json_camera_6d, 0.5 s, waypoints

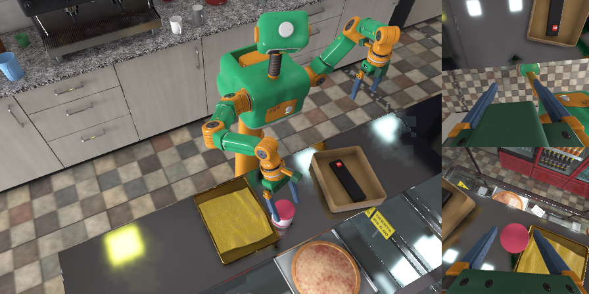R 203 189 1035, 34 81 48, -74 54 -39, 80. L 500 -194 1181, 3 60 80, -90 36 -24, 80. Camera 2183, -3 -60 -80
{"right": {"position": [0.203, 0.189, 1.035], "rotation": [0.575, 0.224, -0.786, -0.744, 0.544, -0.389], "gripper": 0.080}, "left": {"position": [0.500, -0.194, 1.181], "rotation": [0.428, 0.714, -0.554, -0.903, 0.356, -0.240], "gripper": 0.080}}

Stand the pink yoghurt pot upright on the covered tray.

{"right": {"position": [0.205, 0.209, 1.058], "rotation": [0.575, 0.224, -0.787, -0.744, 0.544, -0.389], "gripper": 0.080}, "left": {"position": [0.500, -0.194, 1.181], "rotation": [0.428, 0.714, -0.554, -0.903, 0.356, -0.240], "gripper": 0.080}}
